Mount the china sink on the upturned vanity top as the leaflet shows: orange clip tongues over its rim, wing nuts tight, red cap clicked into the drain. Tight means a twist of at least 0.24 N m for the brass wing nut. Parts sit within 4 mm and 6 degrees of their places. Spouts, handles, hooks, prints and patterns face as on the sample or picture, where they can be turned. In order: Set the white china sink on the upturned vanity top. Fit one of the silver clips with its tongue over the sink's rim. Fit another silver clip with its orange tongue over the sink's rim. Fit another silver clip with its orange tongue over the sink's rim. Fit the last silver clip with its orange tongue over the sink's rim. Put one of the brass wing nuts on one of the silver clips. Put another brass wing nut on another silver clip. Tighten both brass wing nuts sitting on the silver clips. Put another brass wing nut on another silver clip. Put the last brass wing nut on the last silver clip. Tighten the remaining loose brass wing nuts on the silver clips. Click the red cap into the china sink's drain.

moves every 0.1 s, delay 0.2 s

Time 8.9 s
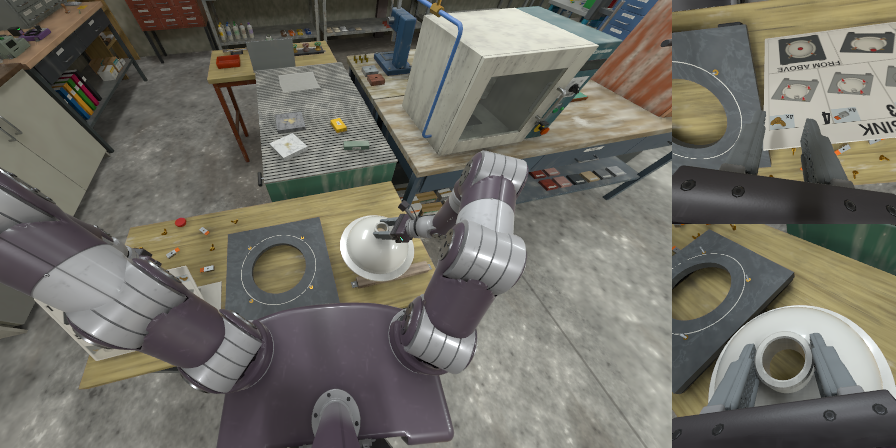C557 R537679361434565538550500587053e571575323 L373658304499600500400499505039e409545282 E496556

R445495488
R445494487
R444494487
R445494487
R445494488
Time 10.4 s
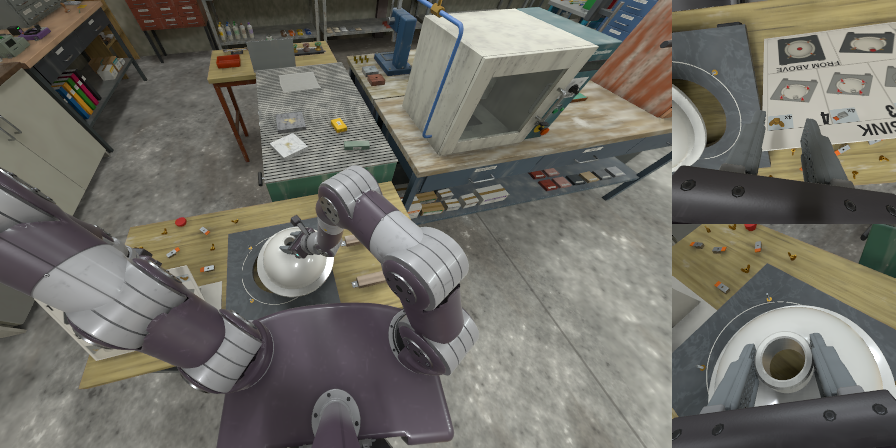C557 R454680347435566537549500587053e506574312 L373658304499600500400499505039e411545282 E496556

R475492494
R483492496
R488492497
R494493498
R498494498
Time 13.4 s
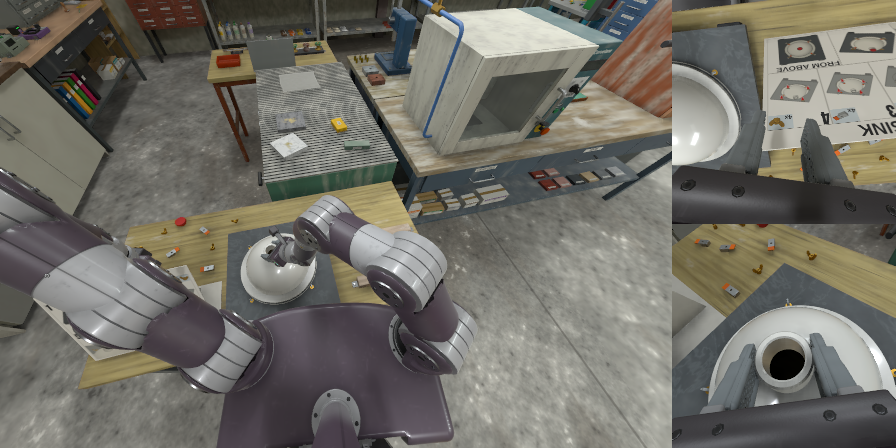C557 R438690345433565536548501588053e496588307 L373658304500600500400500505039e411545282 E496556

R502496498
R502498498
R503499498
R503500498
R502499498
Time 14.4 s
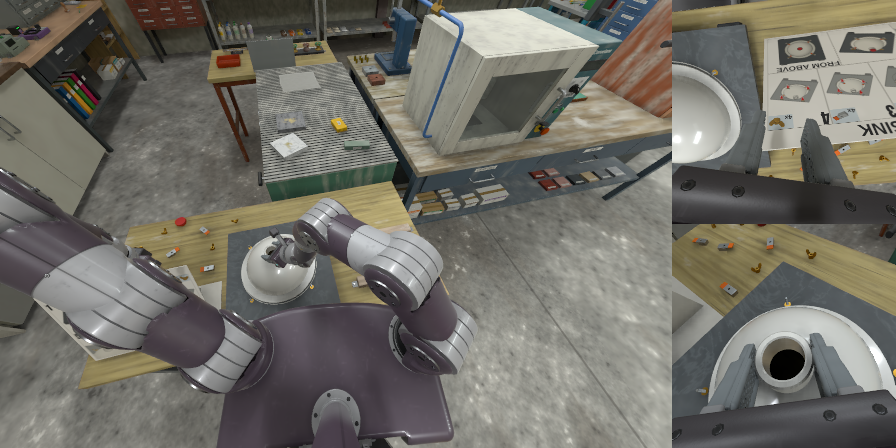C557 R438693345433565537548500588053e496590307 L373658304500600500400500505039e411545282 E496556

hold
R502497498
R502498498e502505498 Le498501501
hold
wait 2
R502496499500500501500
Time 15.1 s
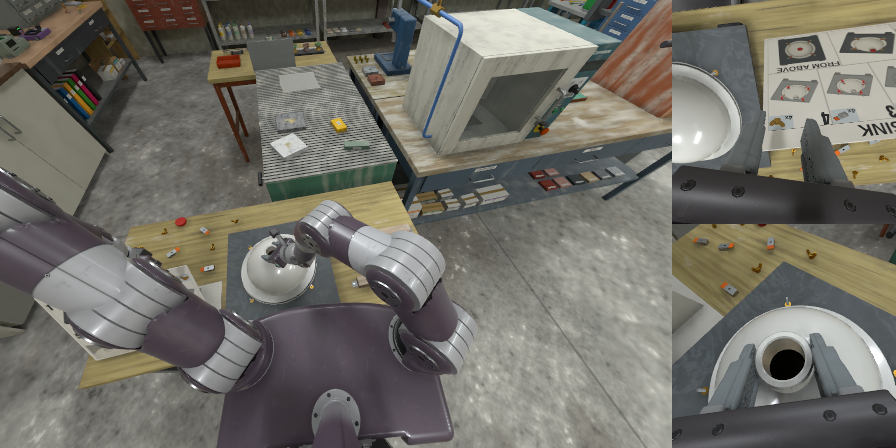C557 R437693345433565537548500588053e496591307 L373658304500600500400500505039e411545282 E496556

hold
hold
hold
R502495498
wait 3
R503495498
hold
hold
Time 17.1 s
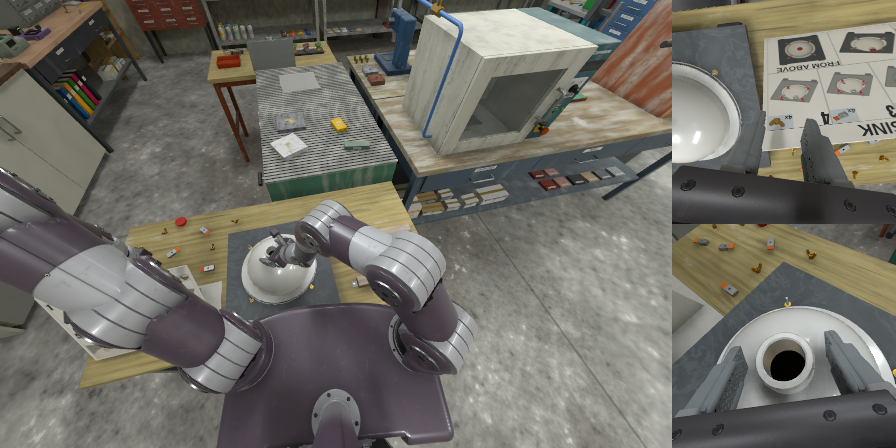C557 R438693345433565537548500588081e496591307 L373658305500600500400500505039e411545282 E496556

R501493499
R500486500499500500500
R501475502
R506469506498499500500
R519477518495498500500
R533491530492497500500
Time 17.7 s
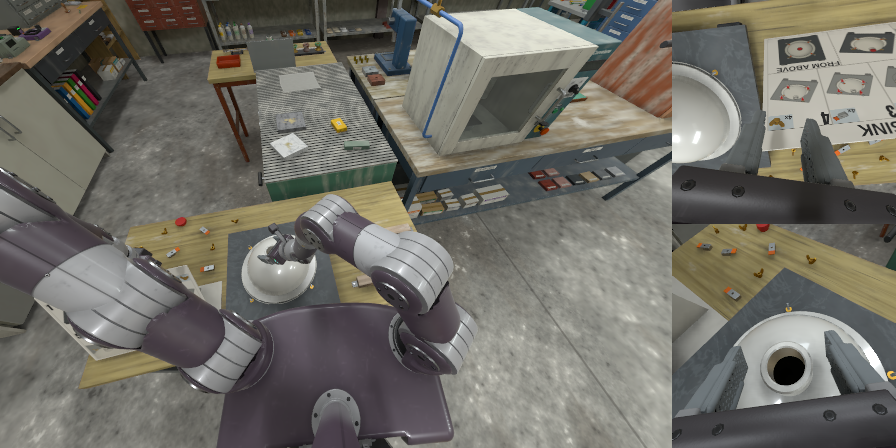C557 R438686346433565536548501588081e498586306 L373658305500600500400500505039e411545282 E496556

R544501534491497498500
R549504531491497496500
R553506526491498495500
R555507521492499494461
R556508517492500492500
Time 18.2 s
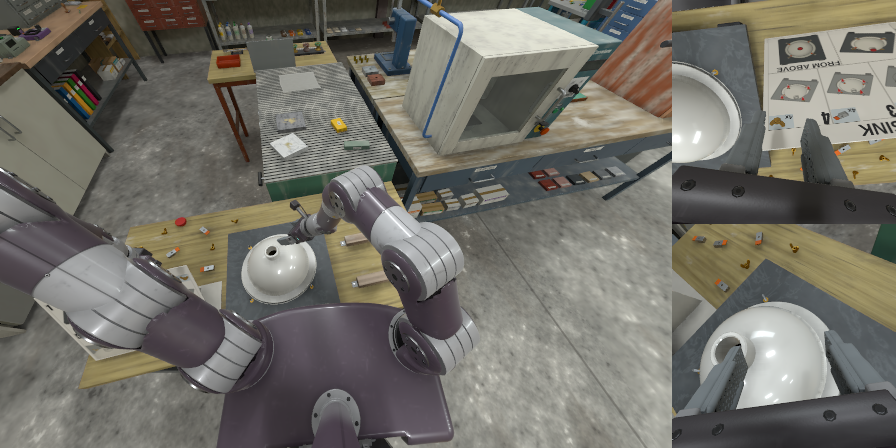C557 R456683360434571523544512589081e510580319 L373658305499600500400499505039e410545282 E496556

R557508515493501492500
R558508513493501491500
R559508511494501490500
R560508509494502490500
R560507506495503490500
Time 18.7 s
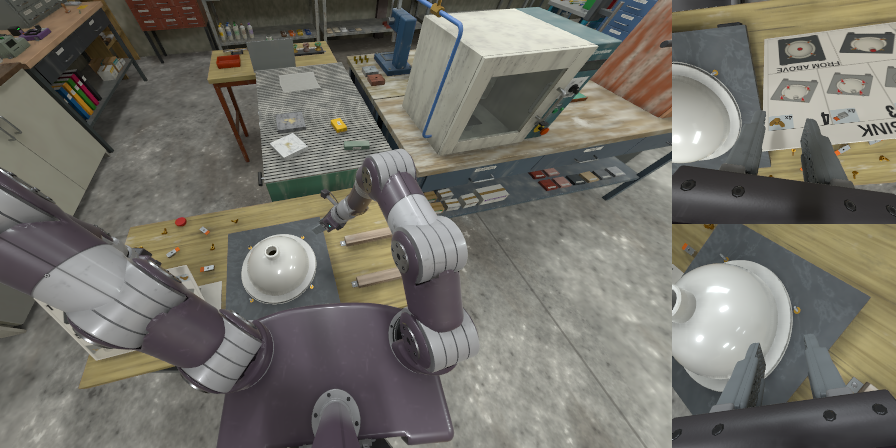C557 R485687369444582513547519586042e526578330 L373658304500600500400500505039e410545282 E496556

R561507504495503490500
R561507502495503489500
R561506502495503489500
R561505500496503489500
R561504498496503489500
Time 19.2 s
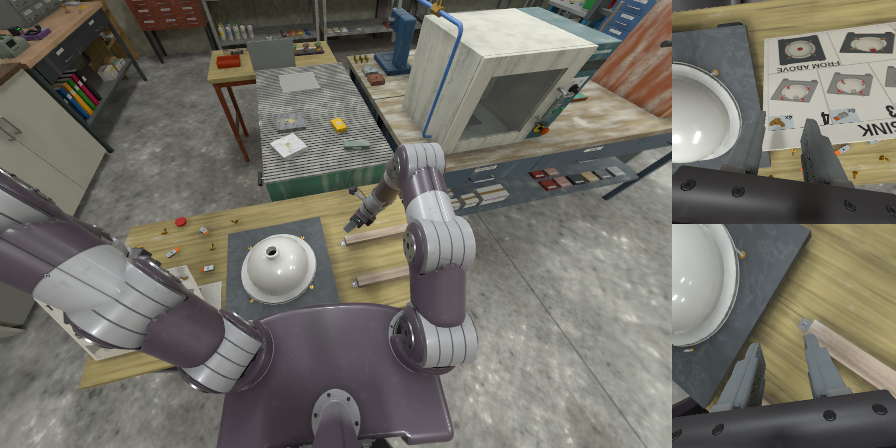C557 R516691372459591507555518582042e541577335 L373658304500600500400500505039e410545282 E496556

R561504497496504488500
R561503496496504488500
R561502494497504488500
R561501493497504488500
R561500492497504488500
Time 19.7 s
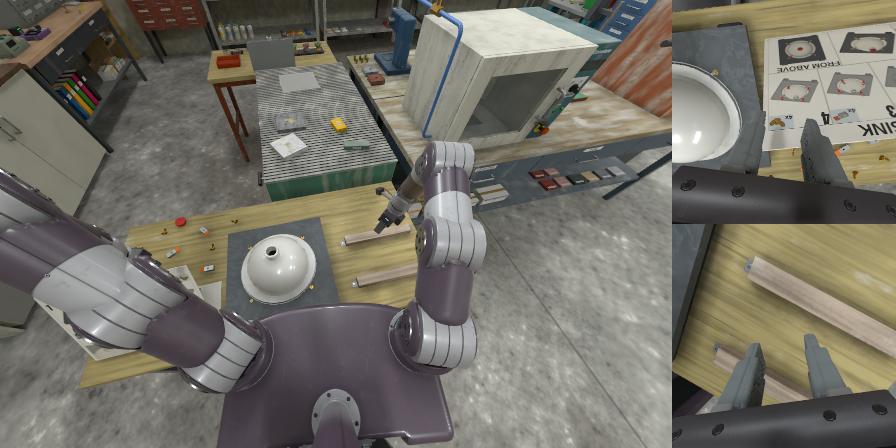C557 R548693371477597502563513577042e554577335 L373658304500600500400500505039e410545282 E496556

R559499491498504489500
R554499490498504489500
R541499491498503491500
R526499494499502494500
R512499497
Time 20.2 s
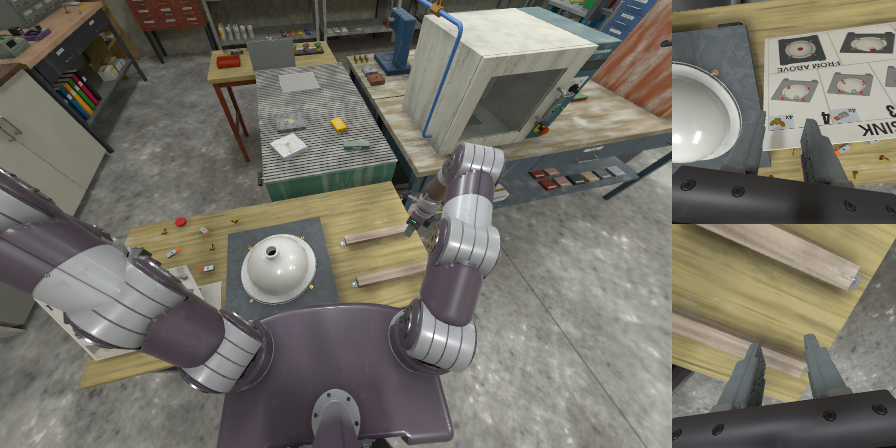C557 R577694367496600499570504571042e567577332 L373658304499600500400499505039e410545282 E496556

hold
R500499499
hold
R500499499
hold
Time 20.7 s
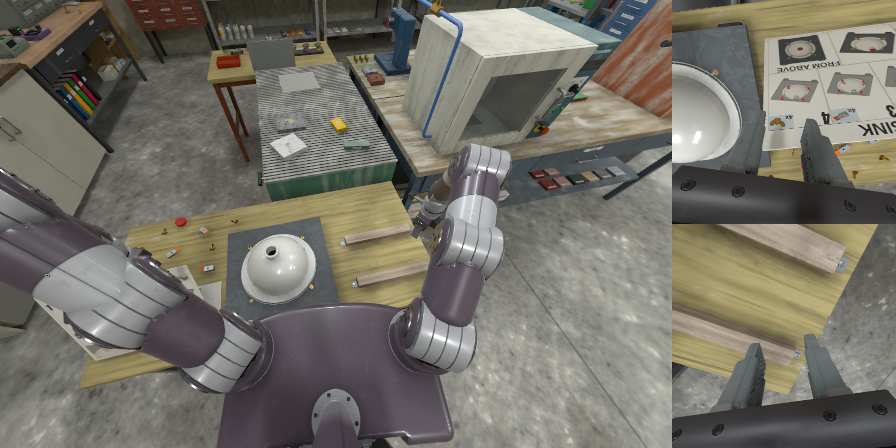C557 R582694366499600498571502570042e570577332 L373658304499600500400499505039e410545282 E496556

hold
R499500499
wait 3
B500502499
B499508495
B498518489
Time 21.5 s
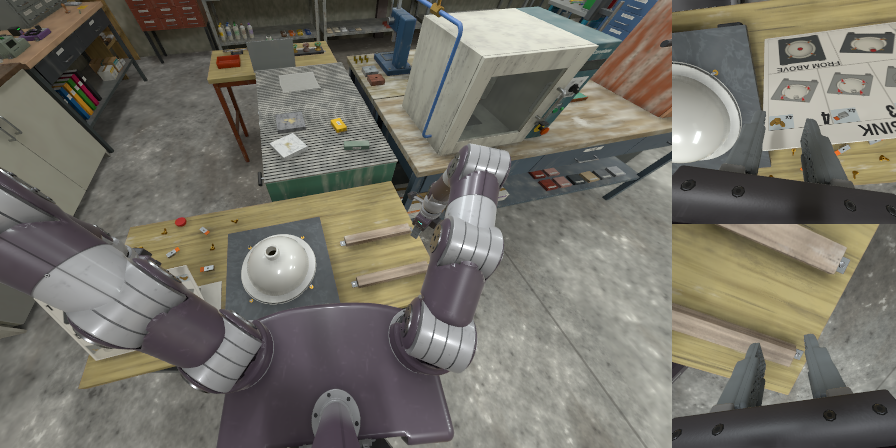C557 R582694366499600498571502570042e569577332 L373658304499600500400499505039e410545282 E496556

R498498499 B498528482
R496497499500500499500 B498537477
B497545472
B496552467
B496559463
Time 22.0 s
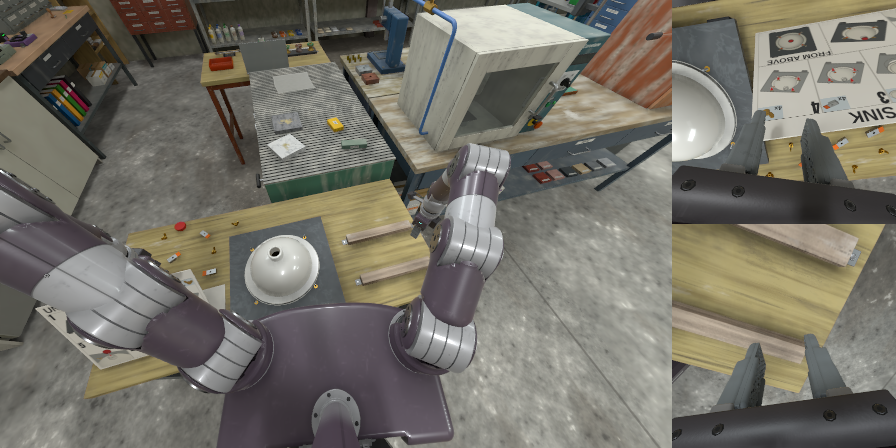C557 R581694366499600498571502570042e567577332 L372657304499600500400499505039e408545282 E496556

B497564460
B497568457
B496570456
B496572455
B496572455
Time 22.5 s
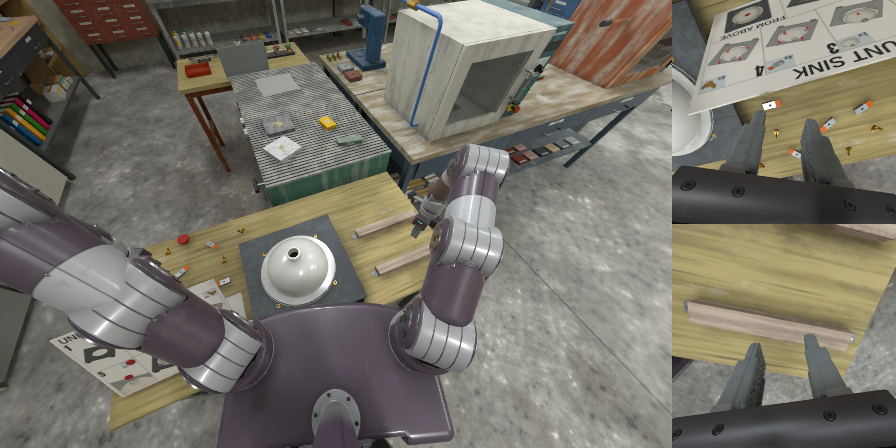C557 R581694367499600498571502570042e568577332 L372658305499600500400499505039e409545283 E496556

B496571455
B496568457
B497564460
B497558463
B497552467
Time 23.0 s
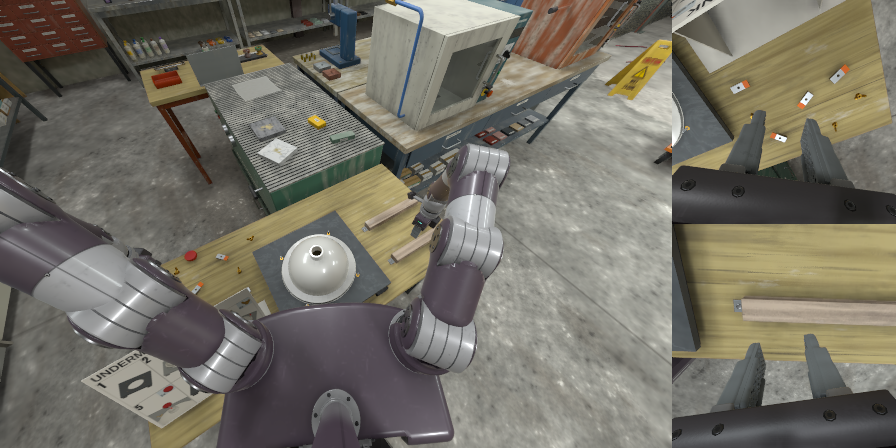C557 R582694367500600498571501570042e570577332 L373658305500600500400500505039e410545283 E496556

B497545472
B497537477
B498528482
B499518488
B499508495
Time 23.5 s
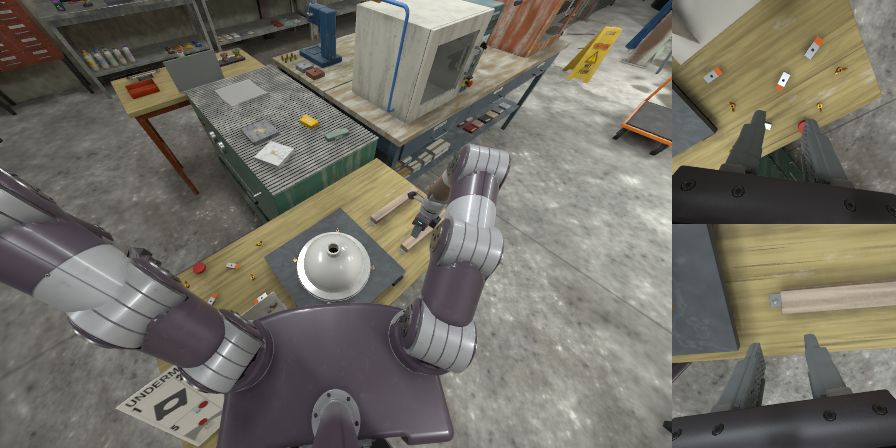C557 R582694367500600498571501570042e570577332 L373658305500600500400500505039e411545282 E496556

hold
hold
hold
hold
hold
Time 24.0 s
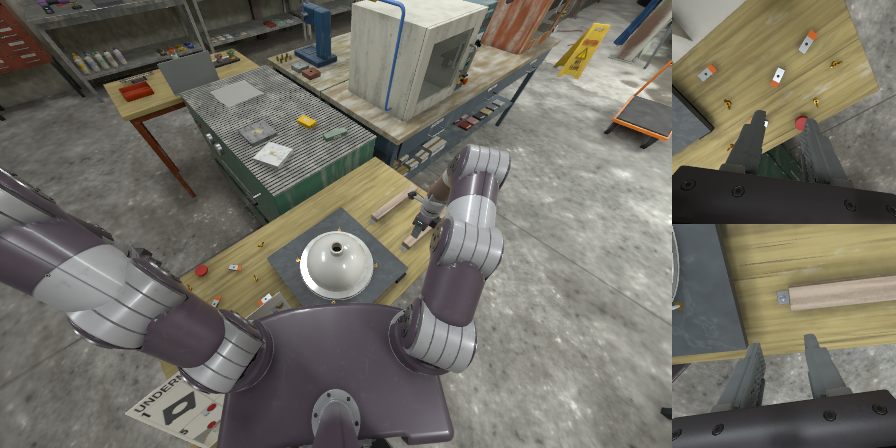C557 R582694367500600498571502570042e569577332 L373658304499600500400499505039e410545282 E496556

E505501
E526503
E558506
E591509
E613511
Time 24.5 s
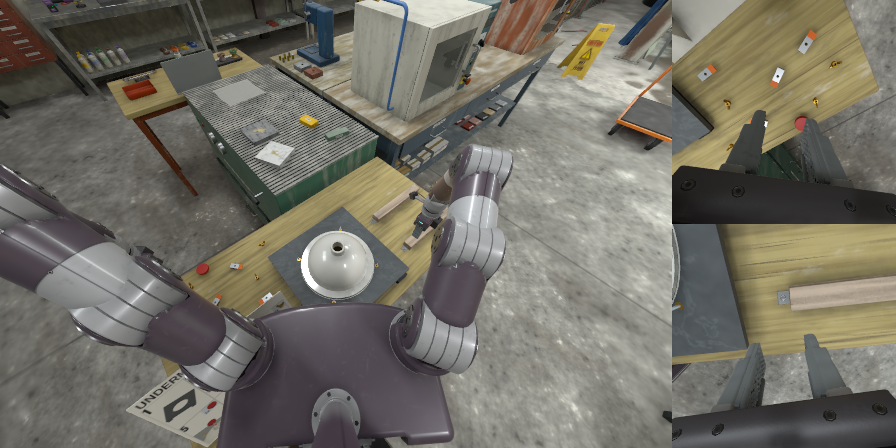C557 R585694365500600498573501569042e572577330 L375658308500600500400500507039e411545284 E497557

E616511
E601510
E568507
hold
hold
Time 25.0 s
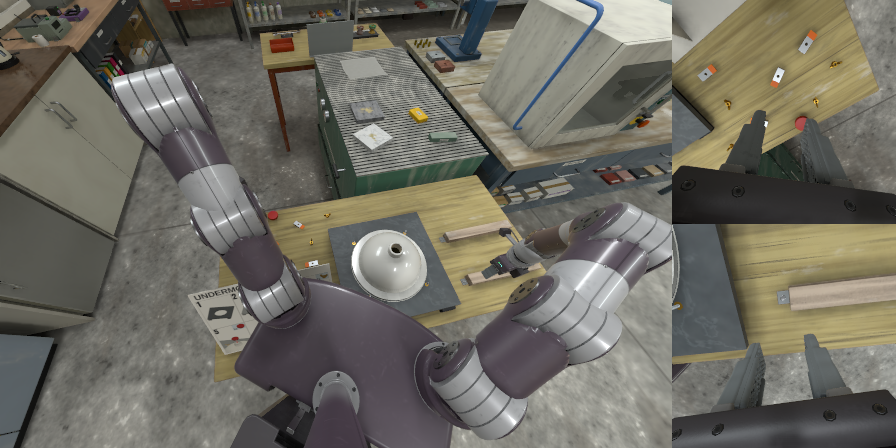C560 R640693305499600499597502524042e611576282 L429657360500600500417499556039e449544322 E527559

hold
hold
hold
hold
R506501496 L500507499500501500500
R515504492 L501518499500502500500
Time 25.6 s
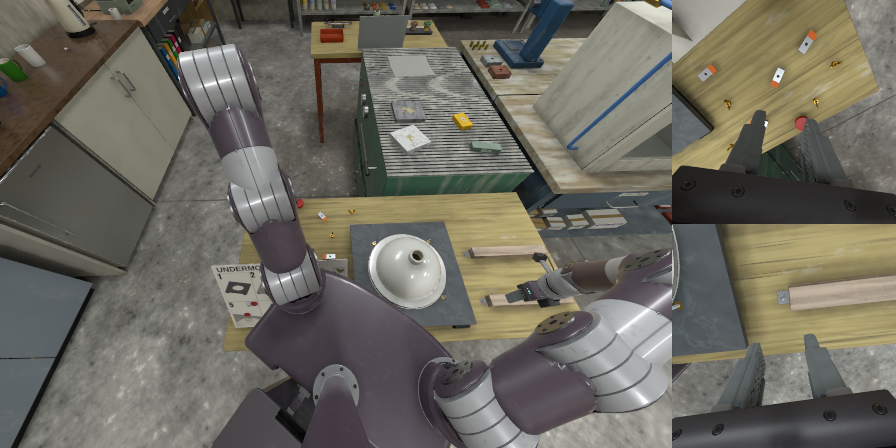C560 R648692287499600499599502511042e616576268 L445657369500600500425499566039e460544328 E534560

R528509487 L502533499500504500500
R539512483501500499500 L503544498500506500500
R543513480 L504551499501507500500
R540512481 L504552499501507500500
R529509485 L503553498500507500500
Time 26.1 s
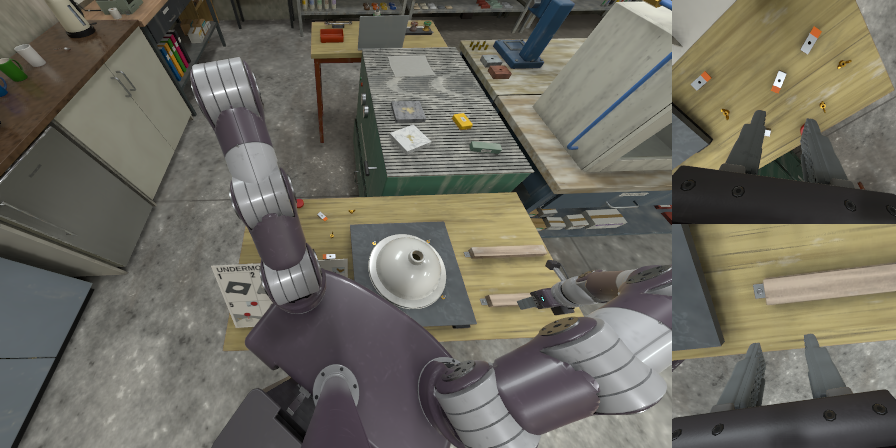C560 R658696283498600499599502511042e622582264 L446669368500600500428500570039e458551336 E534560

R518505491 L503553499500506500500
R508501496 L502553499501506500500
L502553500501507500500
L502551499501507500500
L503546499501506500500
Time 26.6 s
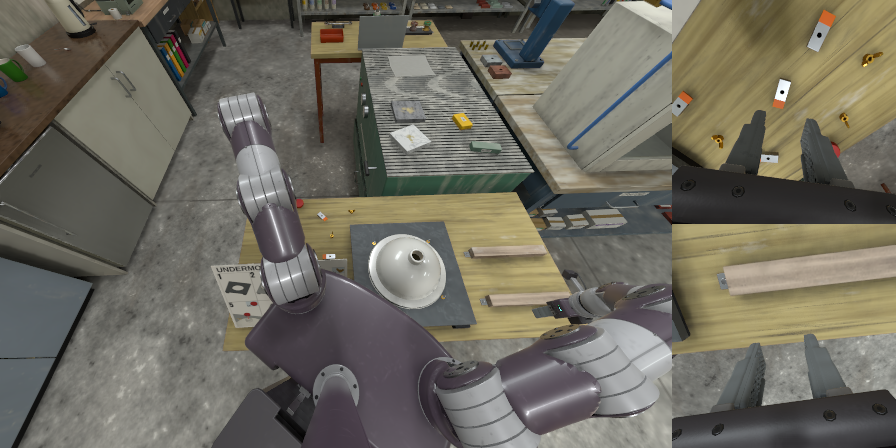C560 R671700277499600500599501511042e627592259 L448697368500600499437500578039e454572351 E534560

L502534499501504500500
L501521499501503500500
L501509499
hold
hold
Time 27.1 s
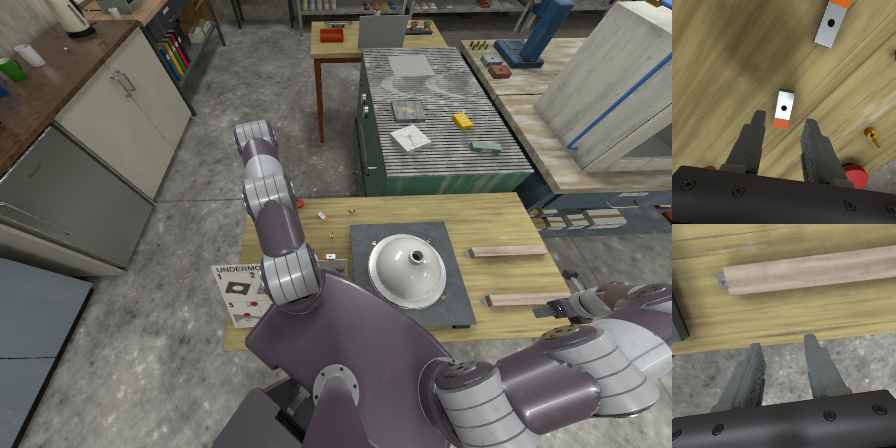C560 R671700277499600500599501511042e627592259 L449718368500600500445500583039e452591357 E534560

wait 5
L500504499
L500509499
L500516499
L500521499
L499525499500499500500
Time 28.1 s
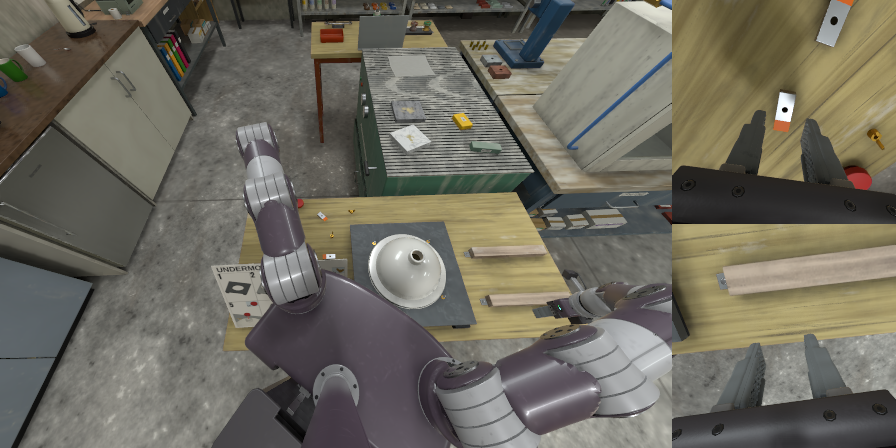C560 R671700277499600500599501511042e627592259 L449721368500600500445500584039e453594358 E534560

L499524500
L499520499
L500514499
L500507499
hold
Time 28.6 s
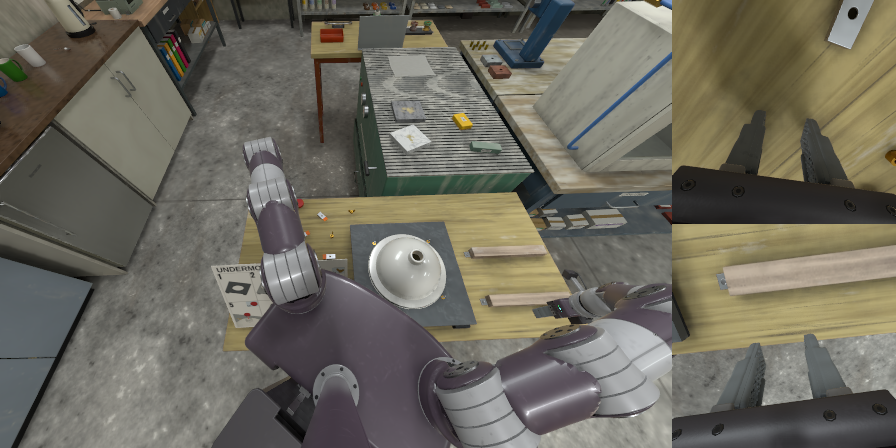C560 R671700277499600500599501511042e627592259 L449732368500600499444501583039e452606359 E534560

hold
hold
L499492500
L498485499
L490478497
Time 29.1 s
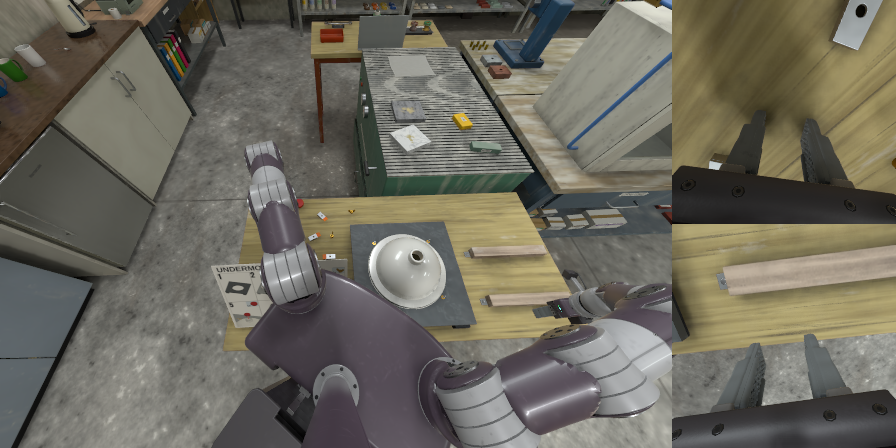C560 R671700277499600500599501511042e627592259 L449735368500600500444500583039e452608359 E534560

L479475494
L464478492
L452483490
R499499499 L448487489500501499500
L451488491
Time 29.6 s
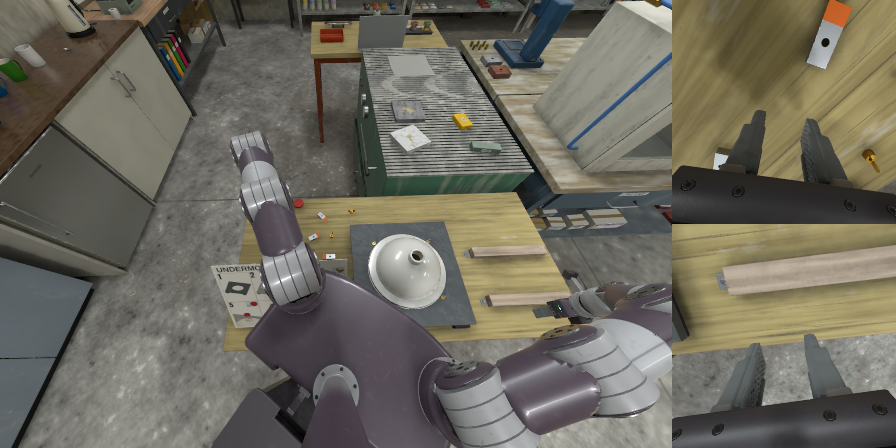C560 R671700277499600500599501511042e627592259 L441725366500600500444500583039e445598356 E534560

L463491492
L476493495
L489497497
hold
hold
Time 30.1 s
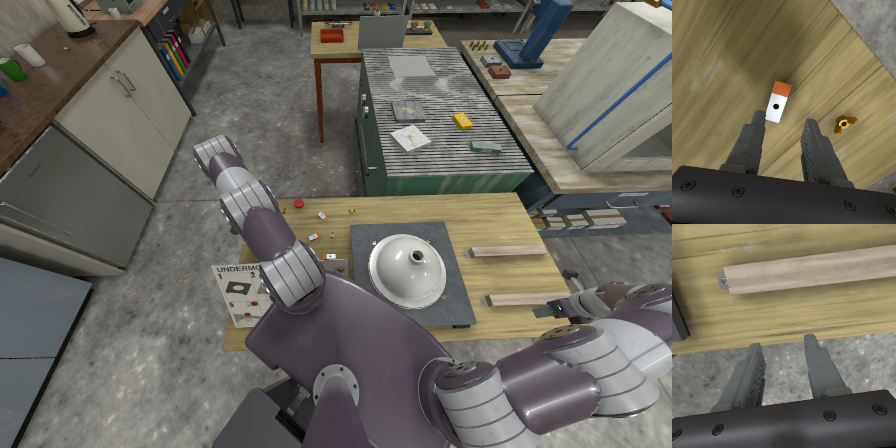C560 R672700277499600500599501511042e628592259 L421720363501600500445500584039e431594347 E534560

hold
hold
hold
L503500498500502501500
L506503497500505501500
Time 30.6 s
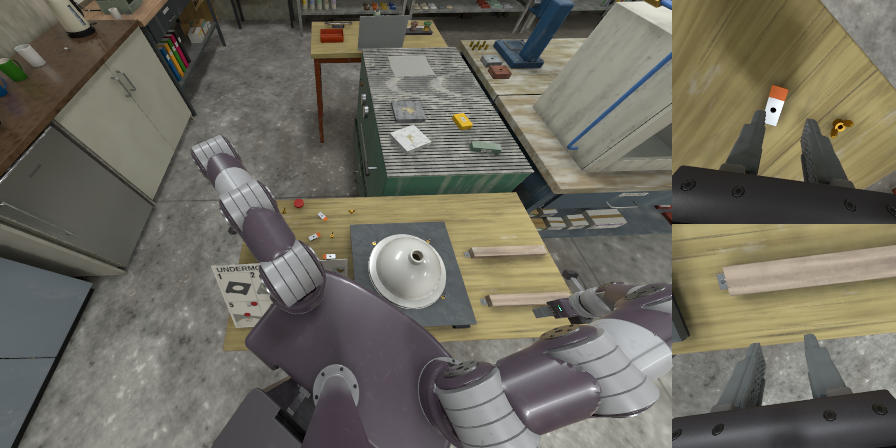C560 R671700277499600500599501511042e627592259 L419719362501600500445500584039e431595346 E534560

L510507496500508500500
L511511495500510500500
L508516496500507500500
L503520498
L501522498
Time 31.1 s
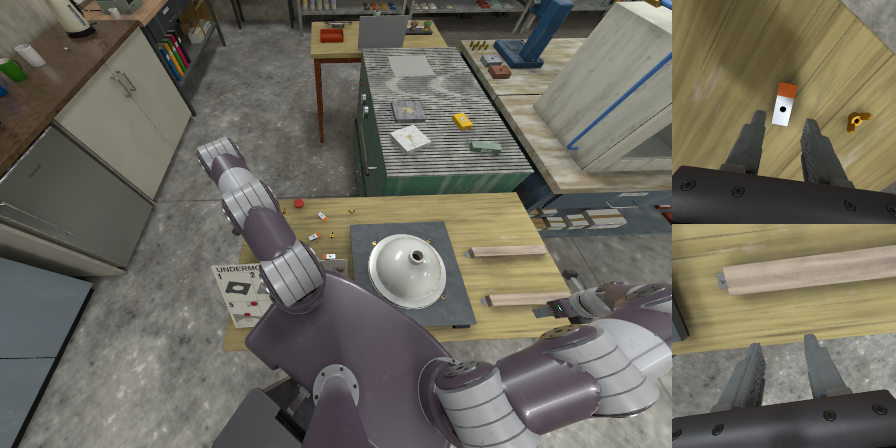C560 R671700277499600500599501511042e627592259 L423723361500600500455500589039e432597348 E534560

L500521499
L499517499
L499512500
hold
L500501499
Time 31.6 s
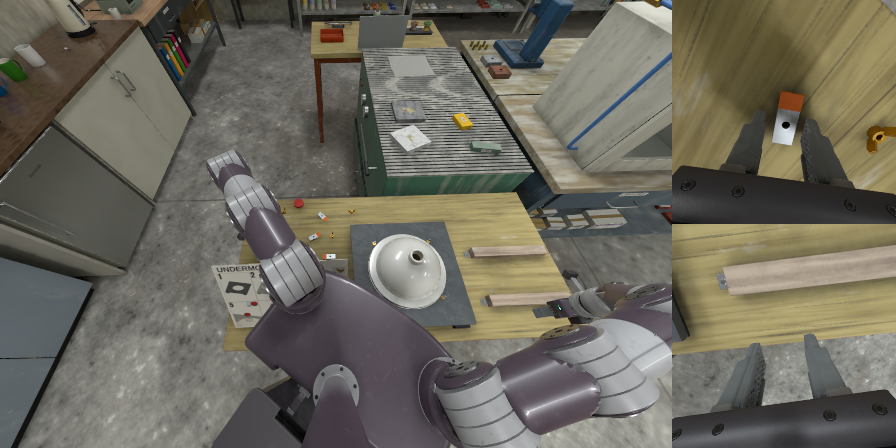C560 R671700277499600500599501511042e627592259 L424733360500600499456501590039e432607349 E534560

hold
hold
L500499499500500500461
hold
hold
hold
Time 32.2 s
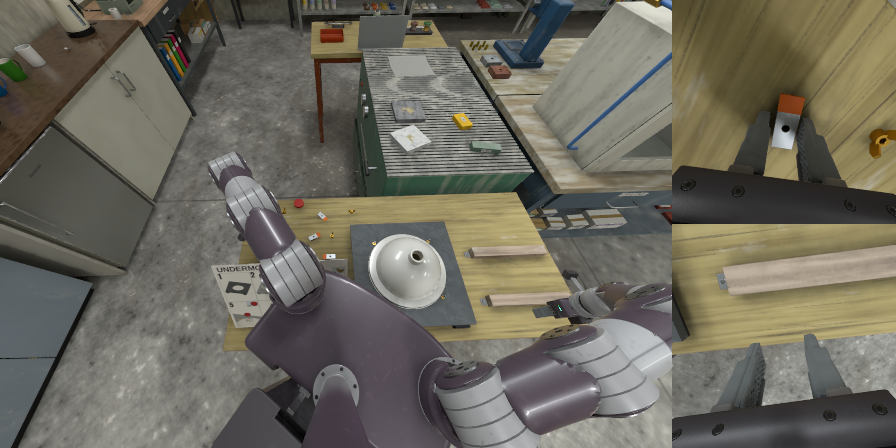C560 R671700277499600500599501511042e627592259 L424735361500600500456500590021e432609349 E534560

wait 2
L500492499
L501484499
L506473496500502500500
L514464493500504500500
L525459490500506500500
L534459487500508499500
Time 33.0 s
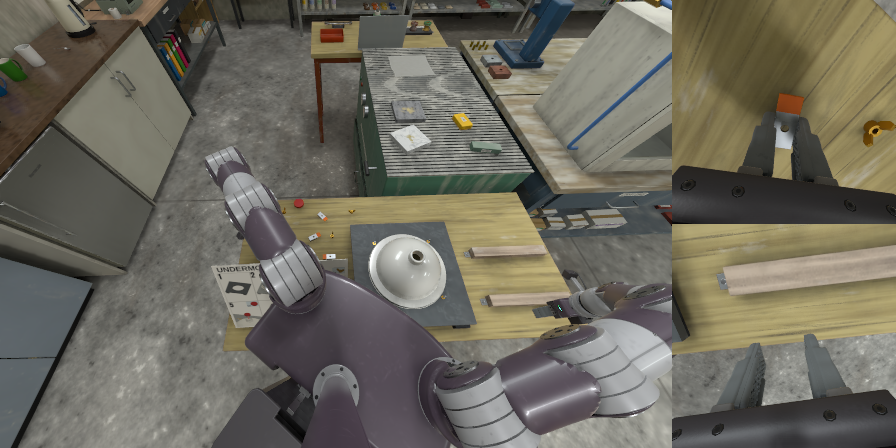C560 R671700277499600500599501511042e628592259 L425729360500600500457500590021e433603349 E534560

Re500499500 L538460485500509500500e532461491
L540463483499510500500
Re500499500 L544467481499510500500e541469481
Re501500500 L546471480499509500500e544472479
Re501501500 L547473480499509500500e544475478
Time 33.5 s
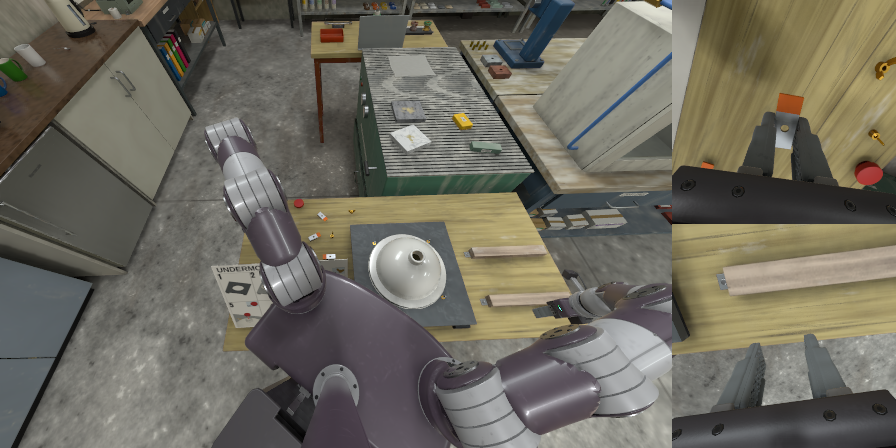C560 R671700277499600500599501511042e627592259 L441709355499600501470499595021e445582346 E534560

Re501501500 L547474480499510500500e543475481
L547475481499510500500e542475482
L547476481499509500500e542476482
L548479481499509500500e542479480
R499499499 L549481481499510500500e543482477
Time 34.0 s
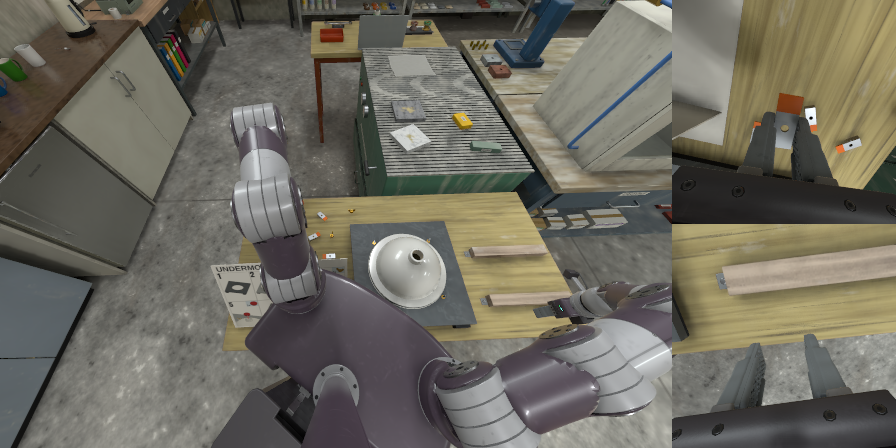C560 R671700277499600500599501511042e627591259 L465694346500600501486499599021e467567336 E534560

L550483481499510500500e542485473
L550484481499509500500e540487469
L550485481500509500500e537489466
L551485481500509500500e533489467
L552486481500510500500
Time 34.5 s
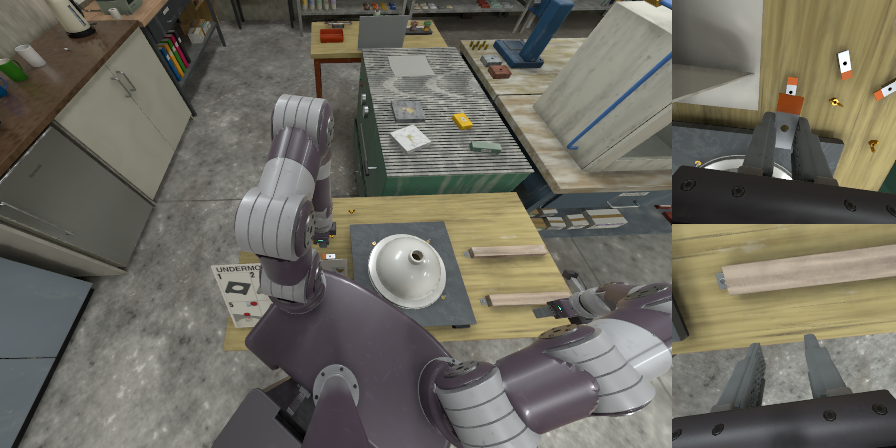C560 R671700277499600500599501511042e627592259 L488686336500600500501500600021e488559326 E534560

L552488480499510499500
L552492480499509499500
L553495480499509499500
L554497480499510499500
L553498479499510499500
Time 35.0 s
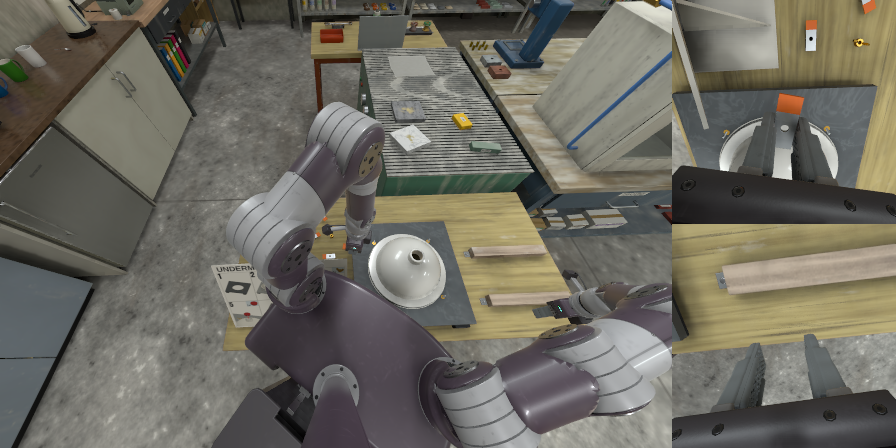C560 R671700277499600500599501511042e627592260 L517679326499600501519499598021e504554312 E534560

L553498479499509499500
L553498479499509499500
L553501480499509498500
L553504480499509498500
L552507480500509499500
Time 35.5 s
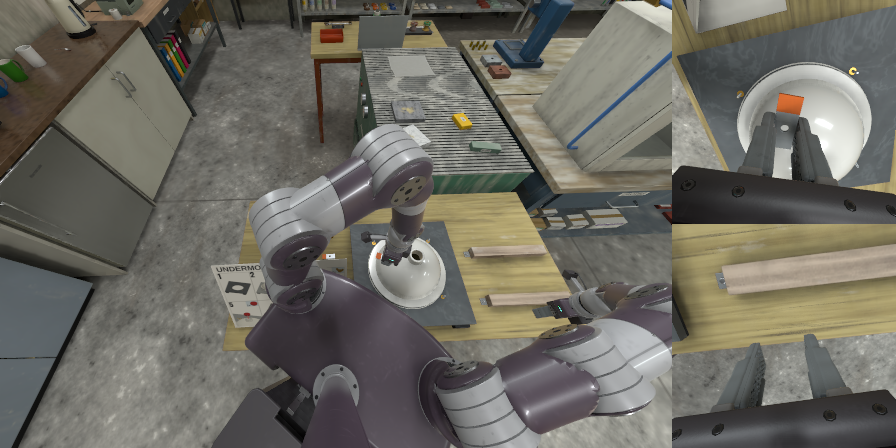C560 R671700277499600500599501511042e627591260 L542678317498600501533500594021e518557303 E534560

L552510480500510499500
L551512480499510499500
L551513480499509499500
L550516481500509499500
L548520482500510499500
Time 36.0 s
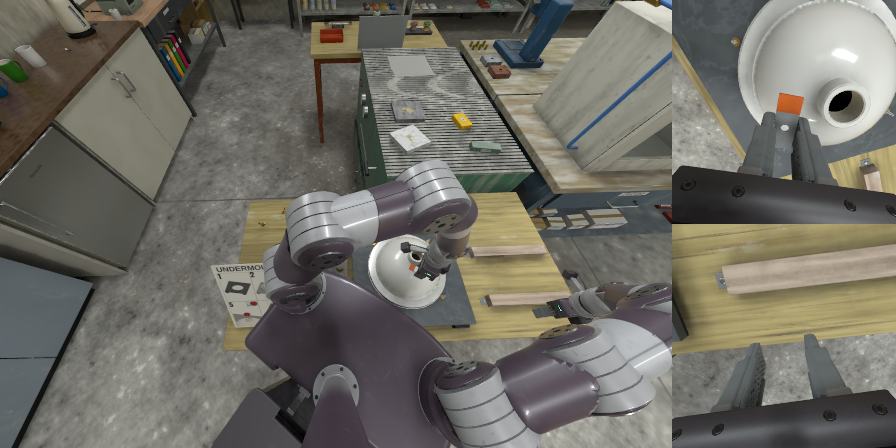C560 R671700277499600500599501511042e627591260 L571683306499600500550500586021e533567297 E534560

L546526482500510498500
L543530484500509498500
L534533486500508498500
L525533490499506499500
L513533494
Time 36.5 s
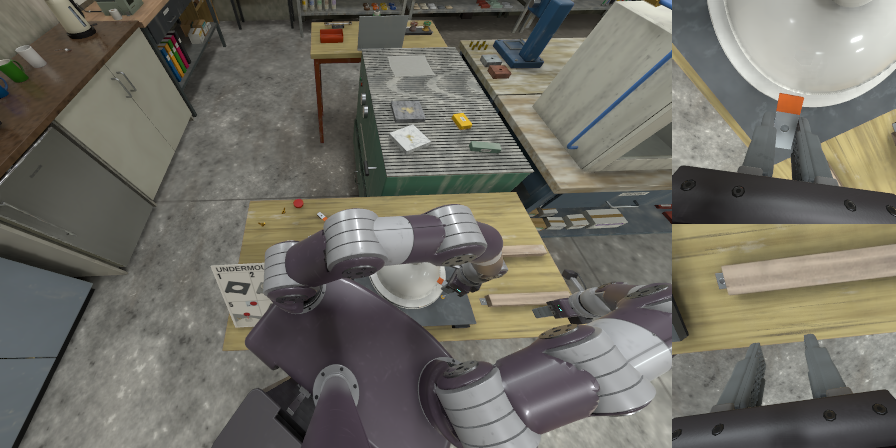C560 R671700277499600500599501511042e626591260 L596694297499600501564500577021e547587291 E534560

L504532498
L499531500
L498528500
L499521500
L499514500
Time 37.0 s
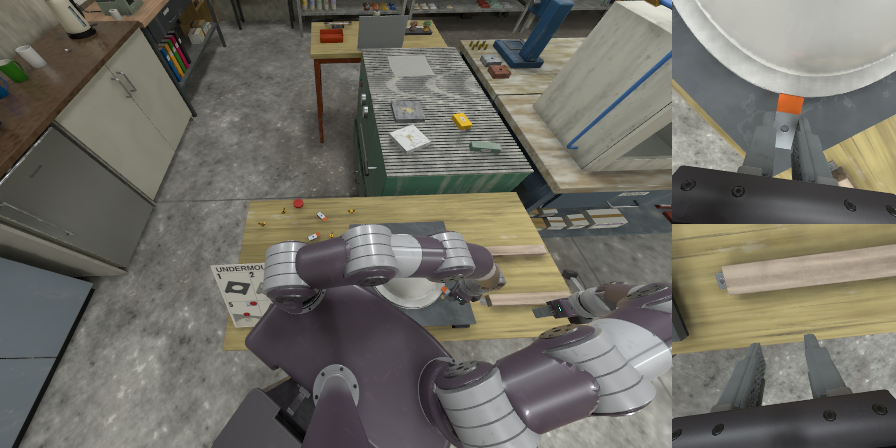C560 R671700277499600500599501511042e626591260 L603711294499600500568501574021e552606290 E534560

hold
hold
hold
hold
hold
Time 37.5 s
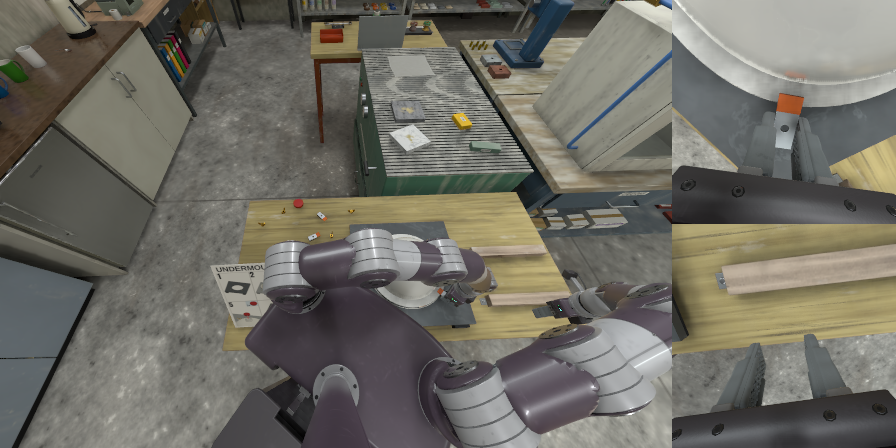C560 R671700277499600500599501511042e626591260 L603718294500600500568501574021e552612290 E534560

hold
hold
L498499500
hold
hold
L498499499
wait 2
L499500500501500499500
L499502500
L499505500
